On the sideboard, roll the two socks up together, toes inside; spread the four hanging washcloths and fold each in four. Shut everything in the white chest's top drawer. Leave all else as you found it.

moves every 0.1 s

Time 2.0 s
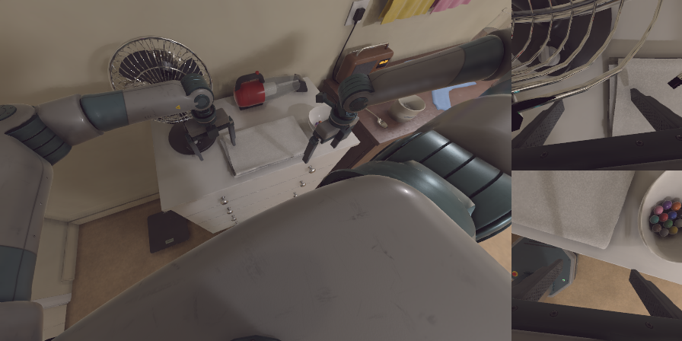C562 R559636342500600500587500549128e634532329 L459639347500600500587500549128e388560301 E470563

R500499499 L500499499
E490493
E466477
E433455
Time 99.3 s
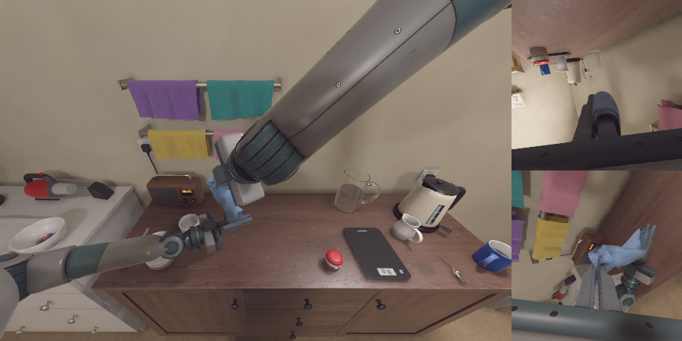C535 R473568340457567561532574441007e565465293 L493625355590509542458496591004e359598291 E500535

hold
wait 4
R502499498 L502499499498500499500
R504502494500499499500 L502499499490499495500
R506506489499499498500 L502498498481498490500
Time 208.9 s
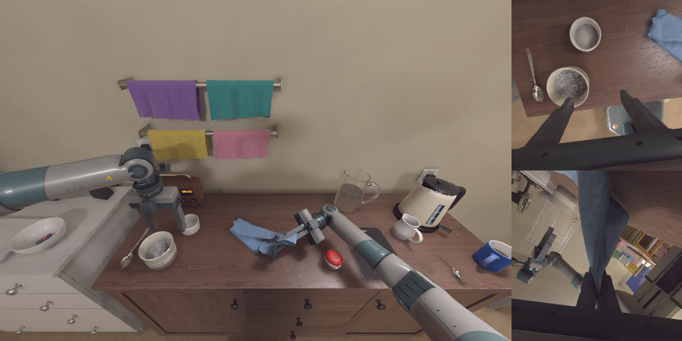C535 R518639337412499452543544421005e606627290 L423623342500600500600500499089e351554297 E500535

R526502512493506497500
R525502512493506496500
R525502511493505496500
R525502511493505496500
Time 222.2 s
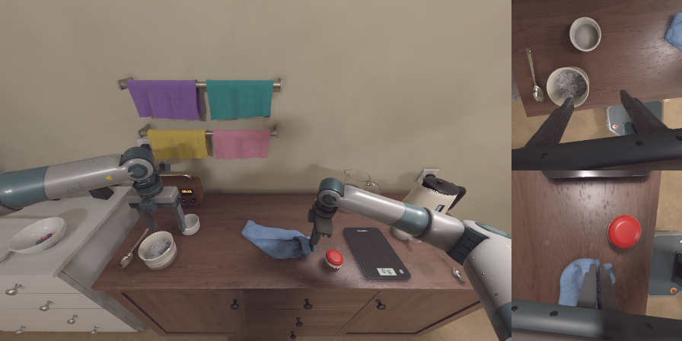C535 R555651348500600501483501401004e627588303 L423623342500600500600500499089e351554297 E500535

R488461512500491499500e487479521
R485463513501489499500
R481466515503486499500
R478468516504484499500
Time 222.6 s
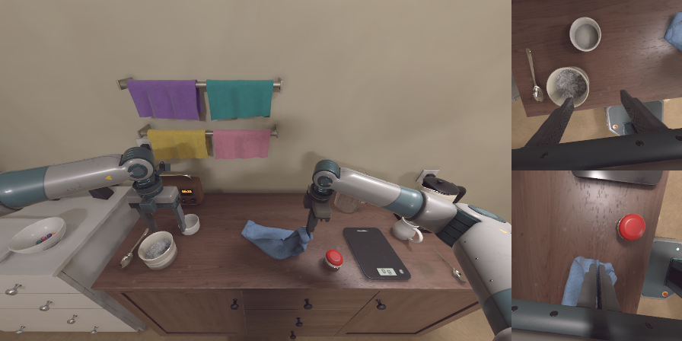C535 R550637353501600502497502400004e623581310 L423623342500600500600500499089e351554297 E500535

R476468516505484499500
R476468516505484499500
R475469516505484499500
R475469517505484498500
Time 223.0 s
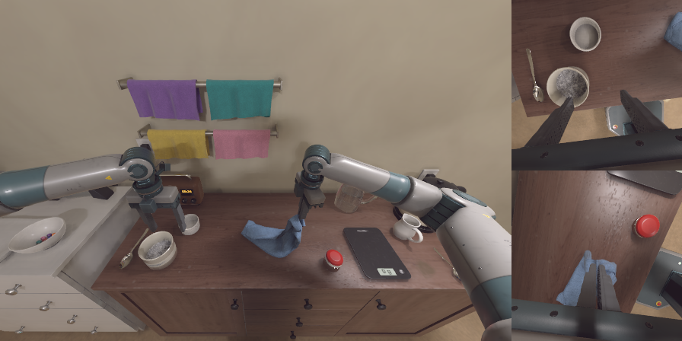C535 R541626359501600508517508402004e615575317 L423623342500600500600500499089e351554297 E500535

R475469517505484498500
R475469517505483499500e478470518
R474469516505483499500e481465516
R475468516505484499500e479468515
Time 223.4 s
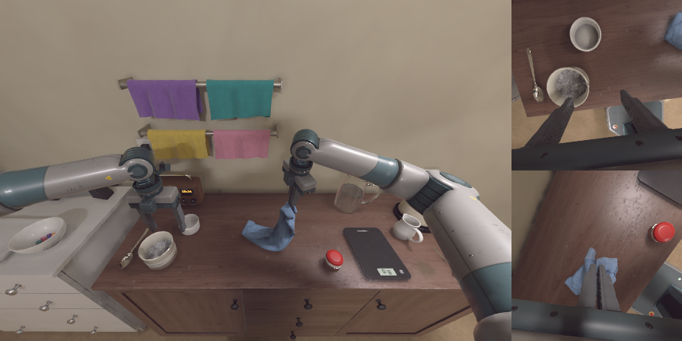C535 R532615366501599514538512408004e608566324 L423623342500600500600500499089e351554297 E500535

R474469515505484499500e476477514
R473470515505484498500e473479514
R473471515505484497500
R472471514506484496500
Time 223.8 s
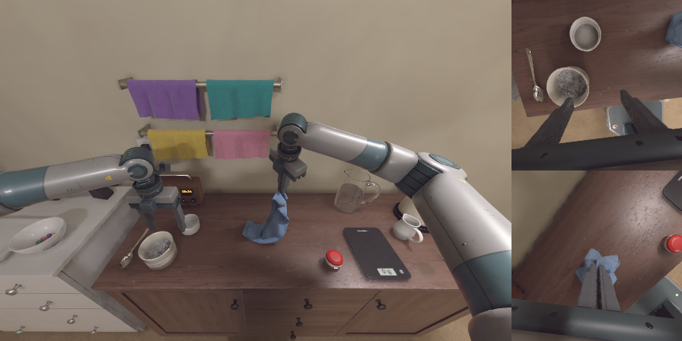C535 R522604372501598520556516418004e599557329 L423623342500600500600500499089e351554297 E500535

R472471514506485496500
R471471514506485496500
R471471514506485496500
R471471514506484496500
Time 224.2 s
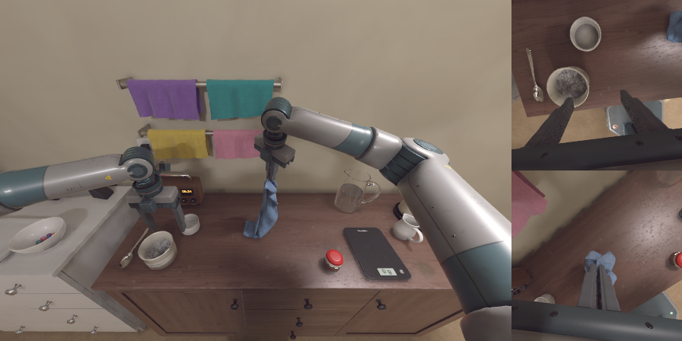C535 R511594378502596526571518432004e588549333 L423622342500600500600500499089e351554297 E500535

R471472514506484496500
R471471514506484496500
R471472514506484495500
R471472514506484495500
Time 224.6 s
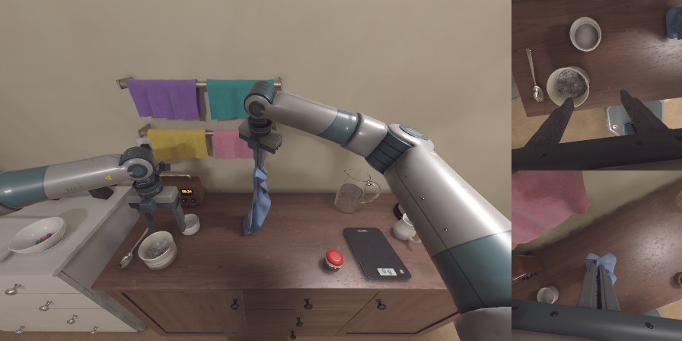C535 R500584383501594533584517449004e578542335 L423622342500600500600500499089e351554297 E500535

R470476514506485496500
R468479515505487496500e467483502
R466484515504488496500e464483501
R464486516504488496500e459486501
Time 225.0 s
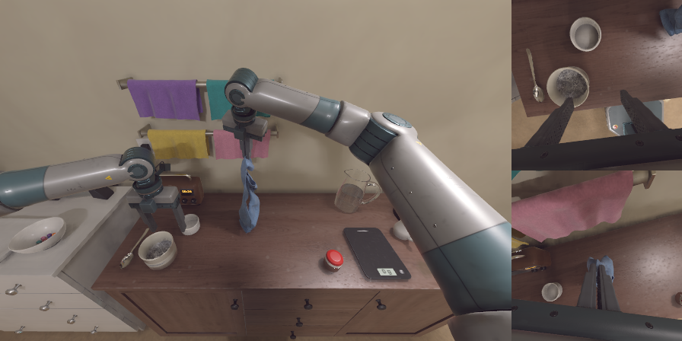C535 R489577389500592538593514465004e566536336 L423623342500600500600500499089e351554297 E500535

R463489516503488495500
R463490516503488495500
R468491514503490496500
R475493510503492497500
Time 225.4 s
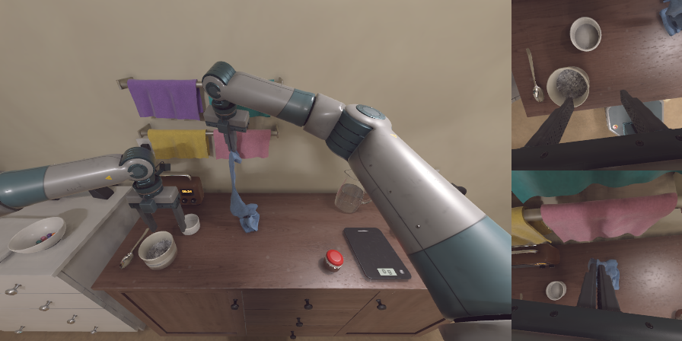C535 R475573396501591541597509479004e551532336 L423623342500600500600500499089e352554297 E500535

R485494506
hold
R500498500501499500500
hold
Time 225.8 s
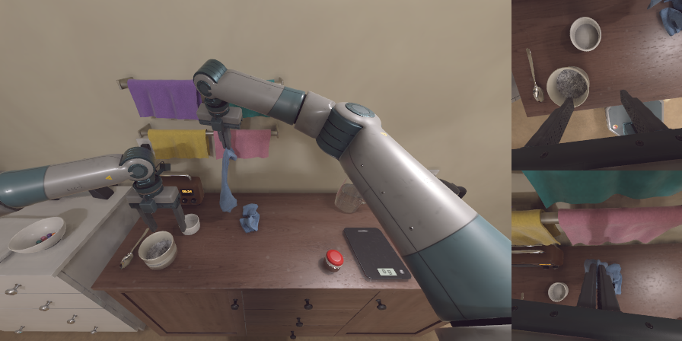C535 R471572398500591542598508483004e547531335 L424623342500600500600500499089e352554297 E500535

hold
hold
hold
hold
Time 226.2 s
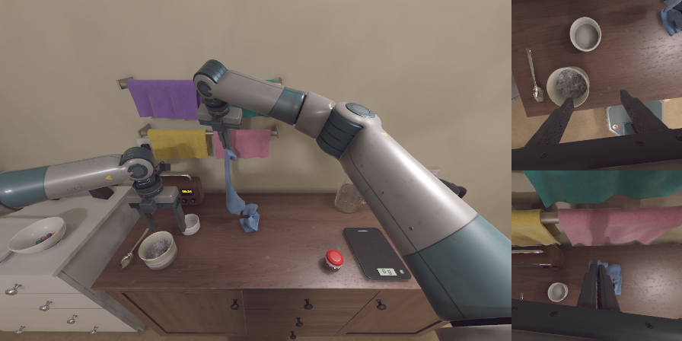C535 R471572398500590543598507484004e547531335 L423623342500600500600500499089e352554297 E500535

hold
hold
R502499498
hold
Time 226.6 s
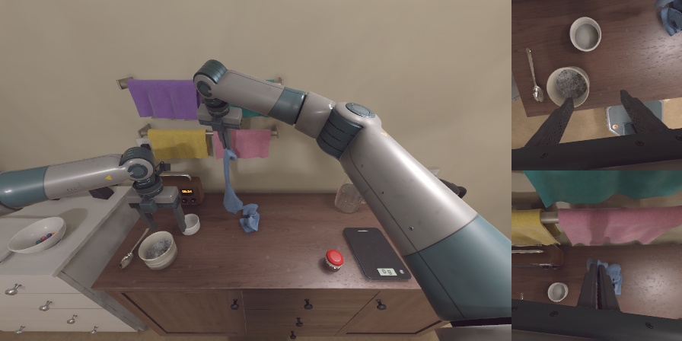C535 R471572398500590543598508483004e547531335 L423623342500600500600500499089e352554297 E500535

hold
hold
hold
hold
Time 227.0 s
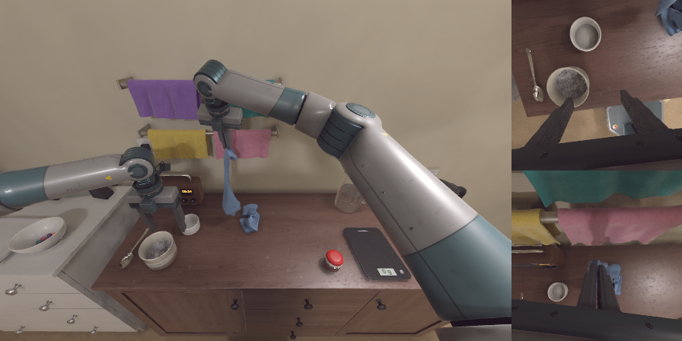C535 R472572397500591543598507483004e547531335 L423623342500600500600500499089e352554297 E500535

hold
hold
hold
hold
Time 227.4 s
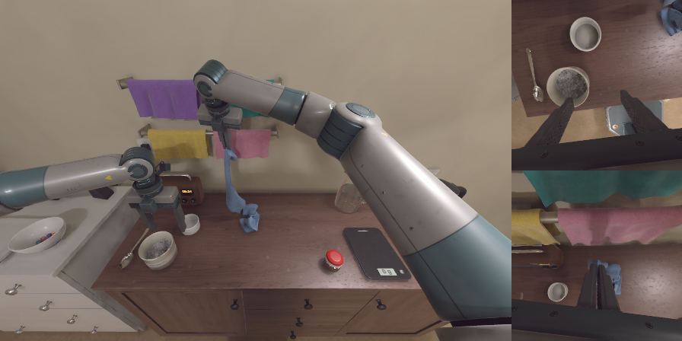C535 R472572397500591543598507483004e547531335 L423623342500600500600500499089e352554297 E500535

hold
hold
hold
hold
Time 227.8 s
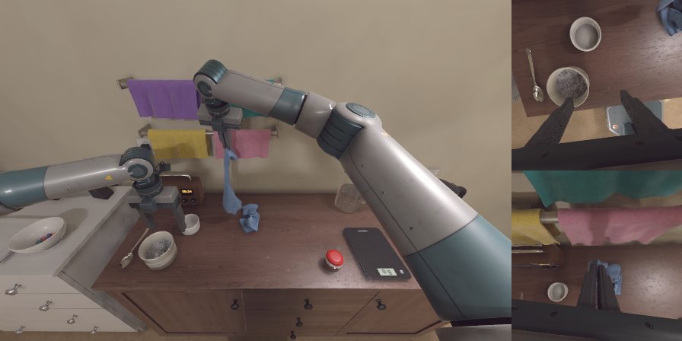C535 R472572397500591543598507483004e547531335 L423623342500600500600500499089e352554297 E500535

hold
hold
hold
hold
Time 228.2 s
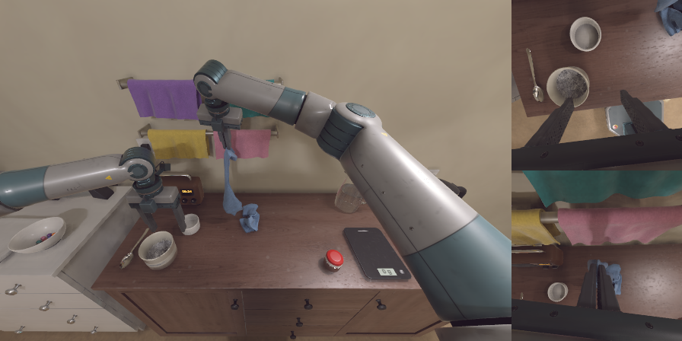C535 R472572397500591543598507483004e547531335 L423623342500600500600500499089e352554297 E500535

hold
hold
hold
hold
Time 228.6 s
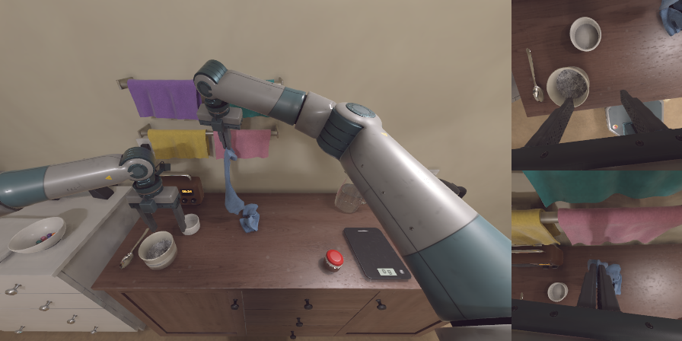C535 R472572397500591543598507483004e547531335 L423623342500600500600500499089e352554297 E500535

hold
hold
hold
hold
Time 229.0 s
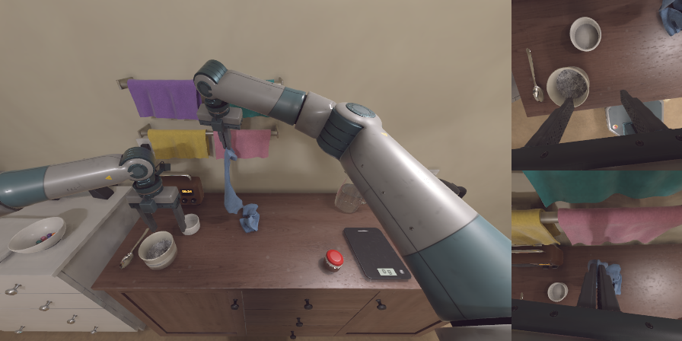C535 R472572397500591543598507483004e547531335 L423623342500600500600500499089e352554297 E500535

hold
hold
hold
hold
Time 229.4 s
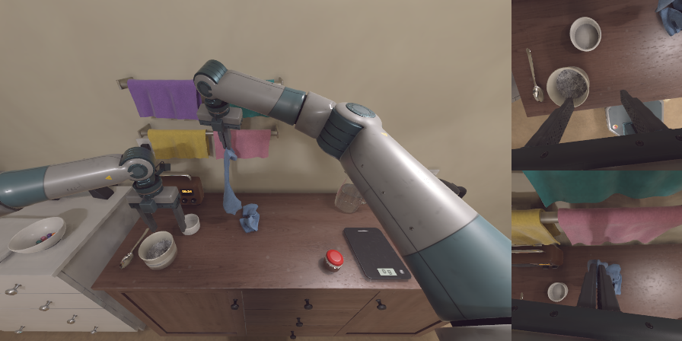C535 R472572397500591543598507483004e547531335 L423623342500600500600500499089e352554297 E500535

hold
hold
hold
hold
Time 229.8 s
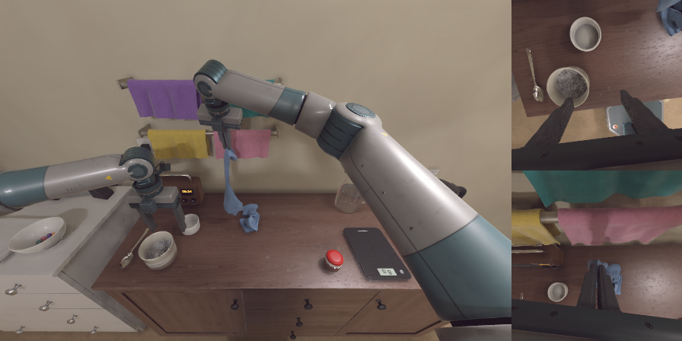C535 R472572397500591543598507483004e547531335 L423623342500600500600500499089e352554297 E500535

hold
hold
hold
hold
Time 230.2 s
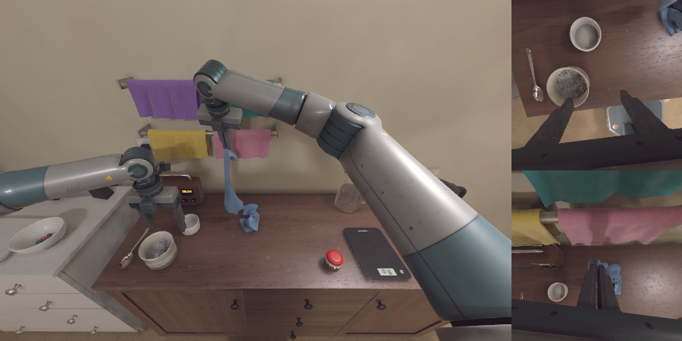C535 R472572397500591543598507483004e547531335 L423623342500600500600500499089e352554297 E500535

hold
hold
hold
hold
hold
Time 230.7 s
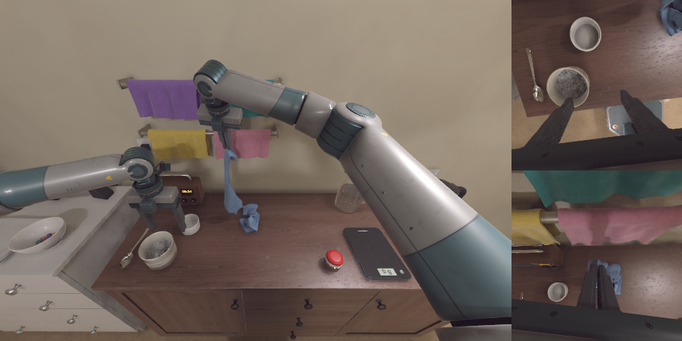C535 R472572397500591543598507483004e547531335 L423623342500600500600500499089e352554297 E500535

hold
hold
hold
hold
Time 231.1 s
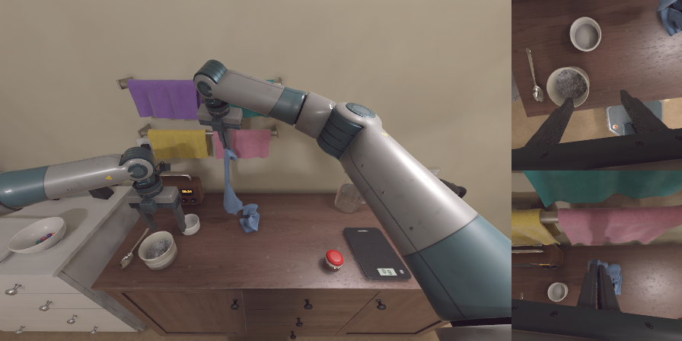C535 R472572397500591543598507483004e547531335 L423623342500600500600500499089e352554297 E500535

hold
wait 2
R501499497499503500500 L503498497501499497495
R501499494498506500500 L506496495502497493500
R500498491498511500500 L508494492503494488495
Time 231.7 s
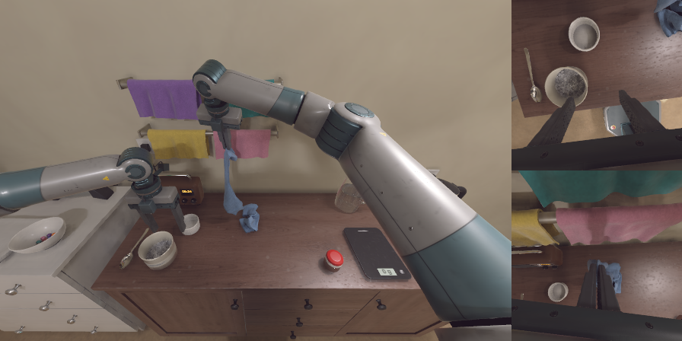C535 R471572397502591541598507480004e546531335 L424622341504600501600496501084e350554295 E500535

R499498489498514499500 L509493490504492485500
R499498488497515499500 L511492488504491483495
R499499487496516499500 L512492488504491483500
R500499488497516500500e481494495 L512492489504491483495
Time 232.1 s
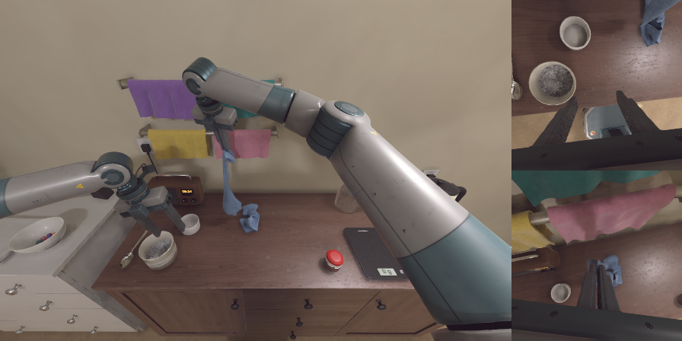C535 R471572393510592537593505463004e540530334 L428620338523597507597477510074e344556284 E500535

R500499488497516500500e480490494 L512491490504492483500
R501498487497516499500e480487493 L512491489504492482495
R499498486496516499500e478490492 L512490489504492482500
R499499487496516500500e480490492 L511491489504491482500
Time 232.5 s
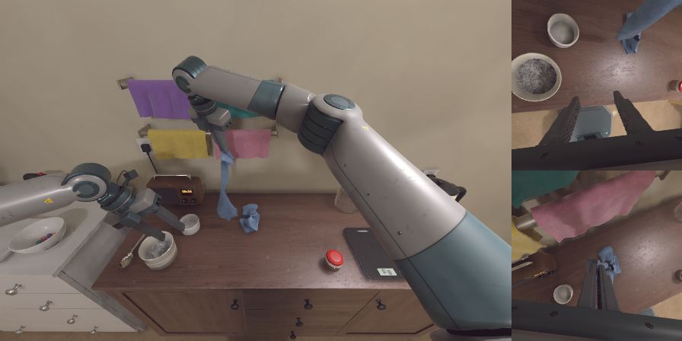C535 R470572389517594530583503444004e534526332 L432617334542590515588456519064e337557271 E500535

R499499487497516500500e480490492 L511491490504491483500
R499499487497516500500e479489491 L511491491504491483500
R498498486497516500500e478490491 L511491490504491483500
R497499485497517500500e479494491 L511491491505491482500
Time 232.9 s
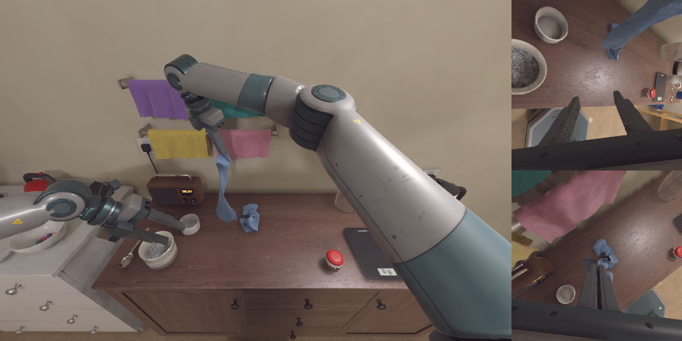C535 R469572385523595522570500429004e528522329 L435614331558578524574437525064e333557258 E500535

R495499484498517501500e481498493 L511493491505492482500
R493501483499518502500e484498493 L512494492504492482500
R492501482500518503500e487496494 L513496493504491483500
R492501482500519504500e488496495 L513496494504491483500
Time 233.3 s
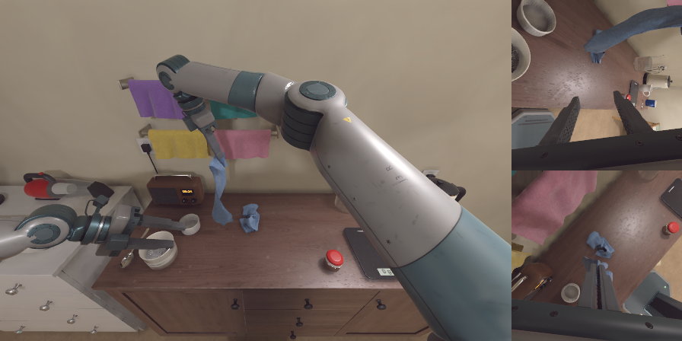C535 R467573380525596515553500415004e524520327 L439613329570562535555422529064e331557247 E500535

R491501481500519504500 L513497494504491483500
R491501480500519504500 L512497494505491483500
R491501480500519504500 L513497494505492483500
R490501480499518504500e491499496 L513497494504492483500
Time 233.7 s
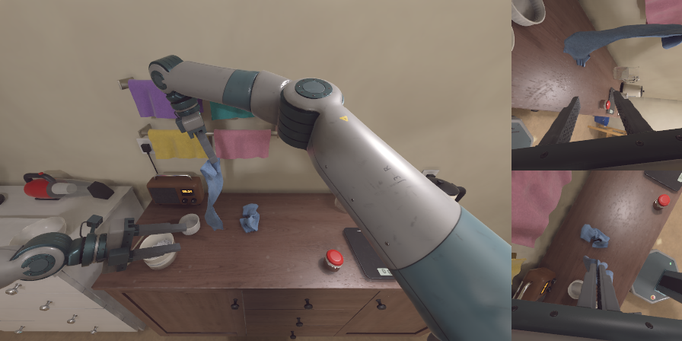C535 R463573373523597510531502405004e522519326 L443612327577544546534410529064e331557242 E500535

R490501481499518504500e491494494 L513496494504491482500
R490501481500519503500 L513496494504491482500
R490501481500519503500 L513496494504491483500
R490501481500519504500 L513496494504491483500
